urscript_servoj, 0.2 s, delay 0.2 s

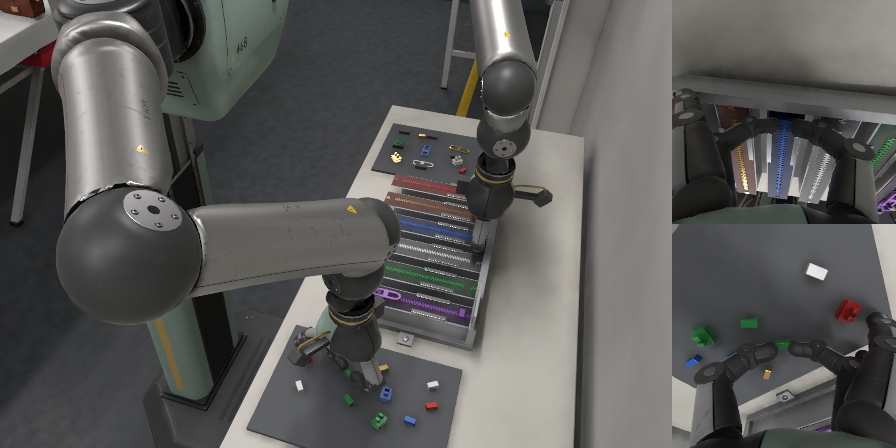R joints 92 59 -123 123 -62 -14 1, 373 -289 15, -2 2 -100, -86 52 3, 10, tips 0 -16 129, 23 90 138, 0 12 131, -23 90 138. L joints 95 5 -118 85 -68 6 -100, 515 28 49, 0 9 -100, 0 -100 -9, 10, tips 0 16 128, 23 -94 136, 0 -12 130, -23 -96 135. Torso joints 803. Base. Camera 511 -760 761, -23 70 -67, 95 31 0
servoj([1.6062, 1.0344, -2.1469, 2.1491, -1.0805, -0.2491, 0.0134]) # right
rq_move(235) # right
set_thumb([0.000, -0.016, 0.129]) # right
set_index([0.023, 0.090, 0.138]) # right
set_middle([0.000, 0.012, 0.131]) # right
set_ring([-0.023, 0.090, 0.138]) # right
servoj([1.6525, 0.0877, -2.0558, 1.4859, -1.1924, 0.1059, -1.7475]) # left
rq_move(234) # left
set_thumb([0.000, 0.016, 0.128]) # left
set_index([0.023, -0.094, 0.136]) # left
set_middle([0.000, -0.012, 0.130]) # left
set_ring([-0.023, -0.096, 0.135]) # left
set_torso([0.803])
set_base([0.000, 0.000, 0.0000])

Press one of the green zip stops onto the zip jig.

servoj([1.6593, 1.0488, -2.1135, 2.1972, -1.1470, -0.2061, 0.0756]) # right
rq_move(255) # right
set_thumb([0.000, -0.015, 0.129]) # right
set_index([0.023, 0.091, 0.138]) # right
set_middle([0.000, 0.008, 0.129]) # right
set_ring([-0.023, 0.091, 0.138]) # right
servoj([1.6554, 0.0939, -2.0522, 1.4910, -1.1910, 0.1082, -1.7479]) # left
rq_move(230) # left
set_thumb([0.000, 0.017, 0.128]) # left
set_index([0.023, -0.095, 0.136]) # left
set_middle([0.000, -0.013, 0.130]) # left
set_base([0.000, 0.000, 0.0001])
